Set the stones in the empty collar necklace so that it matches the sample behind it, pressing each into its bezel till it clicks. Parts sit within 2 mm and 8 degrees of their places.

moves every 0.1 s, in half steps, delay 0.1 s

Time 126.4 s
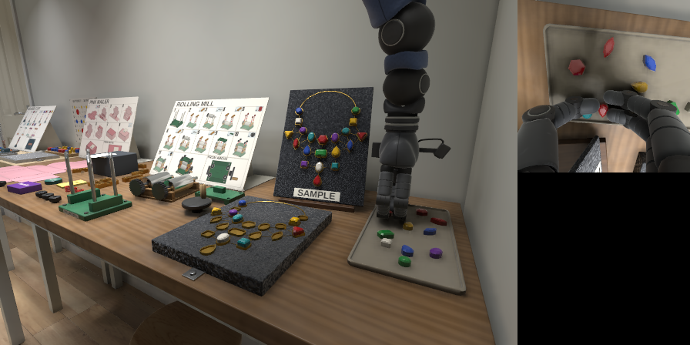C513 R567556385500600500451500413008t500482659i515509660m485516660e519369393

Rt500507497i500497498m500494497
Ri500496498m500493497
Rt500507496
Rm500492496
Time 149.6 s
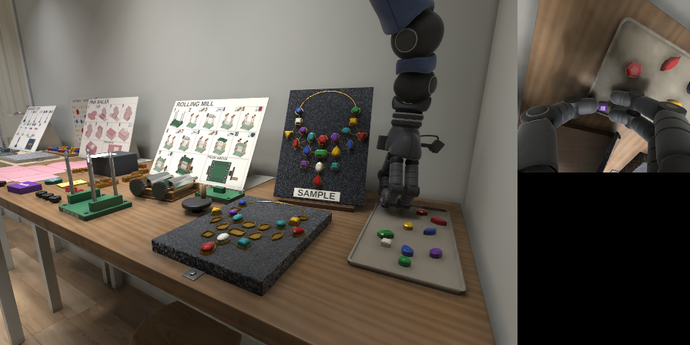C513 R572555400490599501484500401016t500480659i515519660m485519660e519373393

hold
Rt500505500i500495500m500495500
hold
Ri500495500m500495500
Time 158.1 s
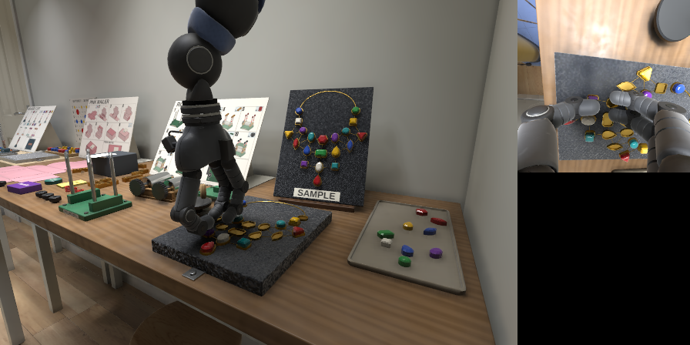C513 R477550359504600508550491586013t500483655i515518660m485519660e519370393

R502510504t500494508
R502498504496500502500
R506486504490500506500t500490508i500503500m500502500
R524484498488496506500t500490506e504460488
R548486491490492502500
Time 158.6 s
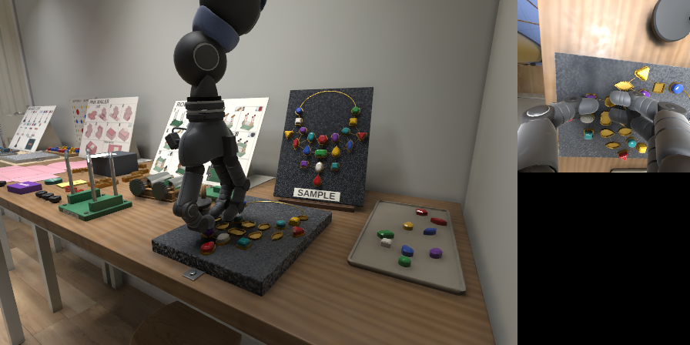C513 R478548360502600504550495587018t500479661i515518660m485519660e520366393

R578488483496488500500t500500498
R600492477498484498500t500504496
R616496476498482496500t500505496
R624498476498480496500
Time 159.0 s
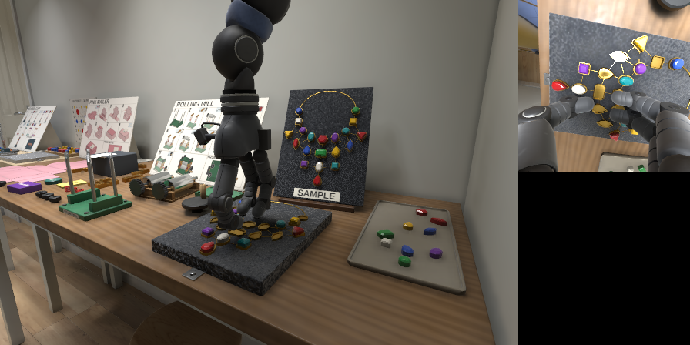C513 R493547357502600499542500591024t500474661i515521660m485521660e520358391

R626496476498480494500
R624496476498480494500t500501499
R624496476500480494500
R624498476500480494500
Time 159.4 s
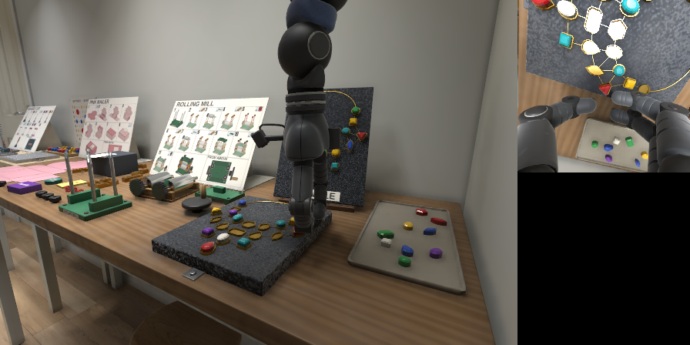C513 R520547353505600498528500596021t500477659i515521660m485521660e520356391

R622498476500480494500
R620498476500480496500
R610498478500482496500
R594500479500486494500
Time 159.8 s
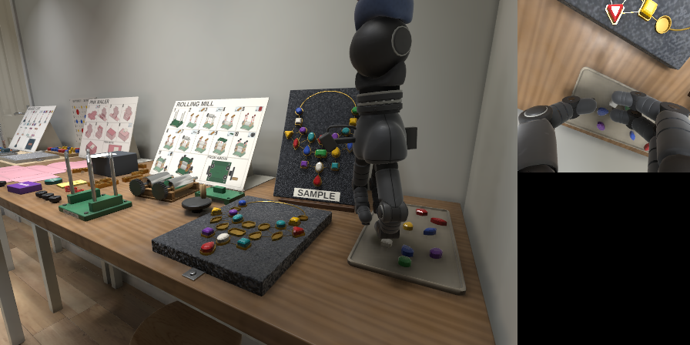C513 R547547348508600499514500599021t500478658i515521660m485521660e520361391

R566506485500490496500
R546510491500492496500
R522510494
R512504496500498498500
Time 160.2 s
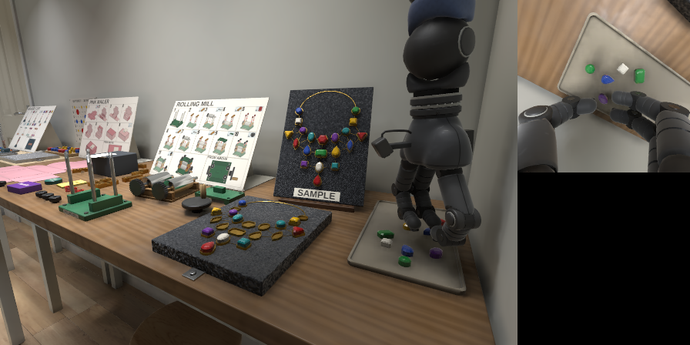C513 R563548346510600500505500600021t500478658i515521660m485521660e520368391

hold
hold
hold
hold
hold
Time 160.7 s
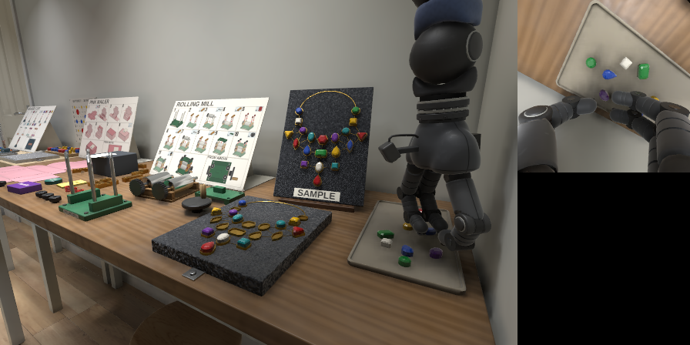C513 R565549345511599500504500600021t500478658i515521660m485521660e520370391

R498506500500498500500
R498514500
R498518500500498498500
R498518500500498498500
R498516500500498500500
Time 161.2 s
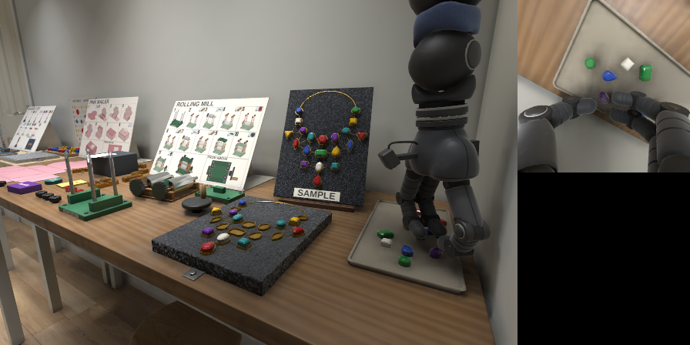C513 R565552345511599500503500600021t500478658i515521660m485521660e520373391

R498512500
R498508500
R498504500
hold
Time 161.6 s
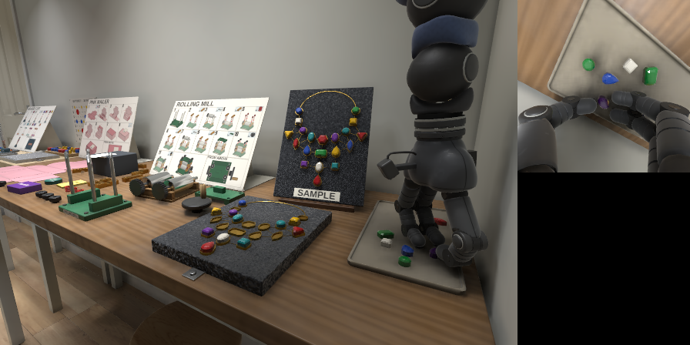C513 R565556345511599500502500600021t500478658i515521660m485521660e520376391

hold
Rt500504500i500496500m500496500
Ri500495500m500495500
Rt500504500m500495500
Rt500504500i500495500m500495500
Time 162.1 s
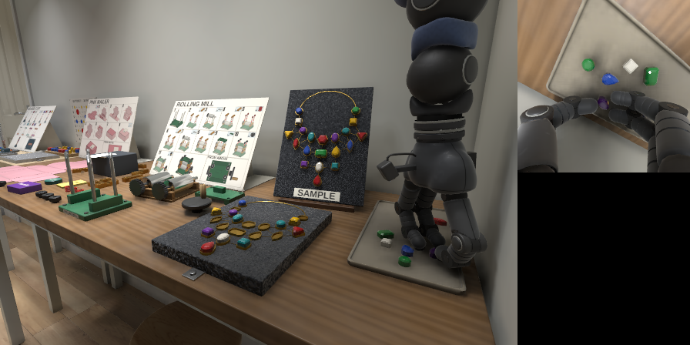C513 R565556345511599500502500600016t500480658i515518660m485518660e520376391

Ri500495500m500495500
Rt500503500i500495500m500495500
Rt500498500i500495500m500500499
Rt500499500i500500501m500499499
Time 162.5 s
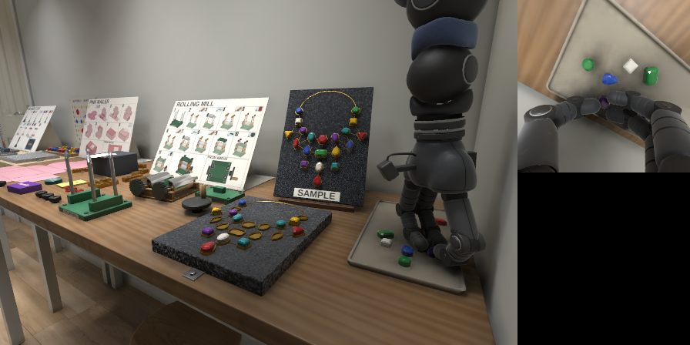C513 R565556345511599500502500600007t500484659i515513660m485513661e520376391

Rt500502499i500499499m500498499
Rt500505498i500498498m500496499
Rt500503498i500499498m500497499
Rt500504498i500497498m500496498
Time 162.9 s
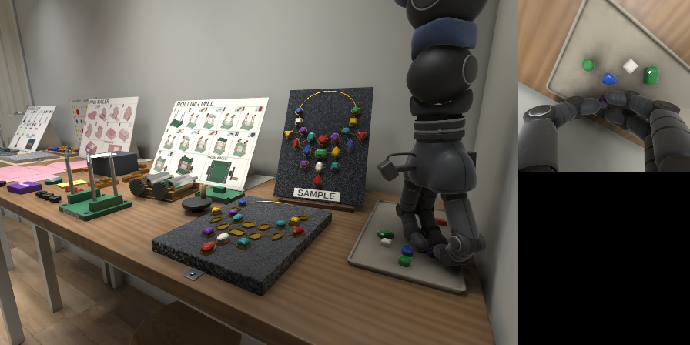C513 R565556345511599500502500600007t500483659i515512660m485512660e520376391

Ri500496498
Rt500504498
Rt500505498i500495498m500496498
hold
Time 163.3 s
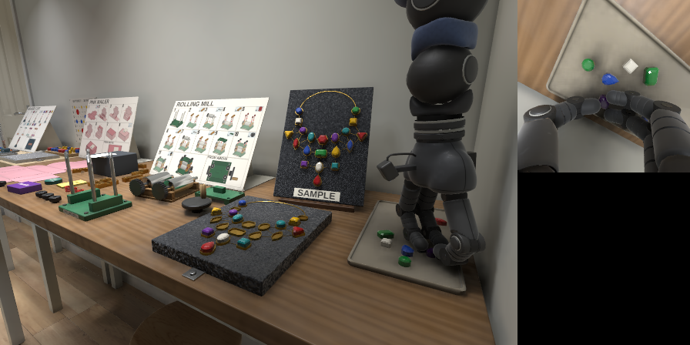C513 R565556345511599500502500600006t500484658i515513660m485512660e520376391

hold
hold
Rt500505497
hold
Ri500494497
